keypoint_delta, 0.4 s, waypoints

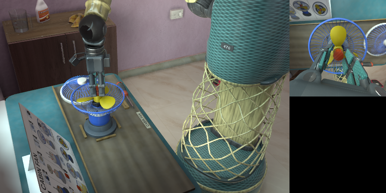R -157 661 948, 0 100 1, -9 -1 100, 41. Camera 864, 1 59 81, 100 -2 0

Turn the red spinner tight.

R499501501548500529453501468
